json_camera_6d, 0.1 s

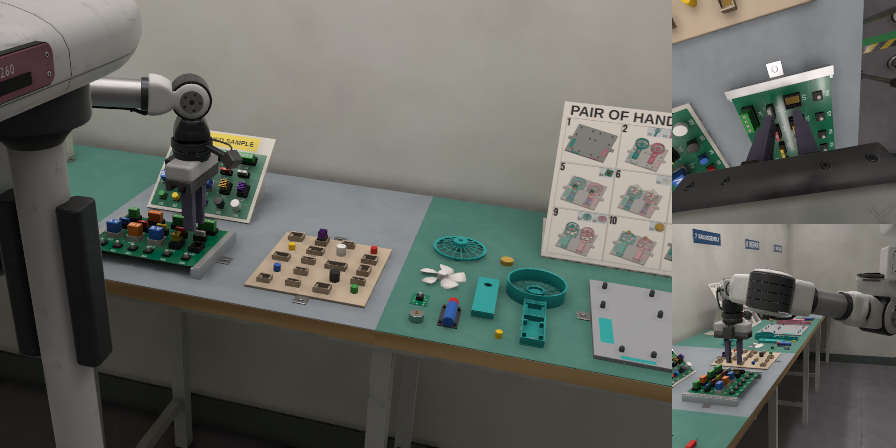R -251 -7 1327, -5 91 41, -28 39 -88, 25. Camera 1427, 5 -91 -41
{"arm": {"position": [-0.251, -0.007, 1.327], "rotation": [0.959, 0.160, -0.233, -0.278, 0.386, -0.880], "gripper": 0.025}}

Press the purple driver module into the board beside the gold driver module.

{"arm": {"position": [-0.205, -0.013, 1.338], "rotation": [0.959, 0.160, -0.232, -0.277, 0.385, -0.880], "gripper": 0.025}}
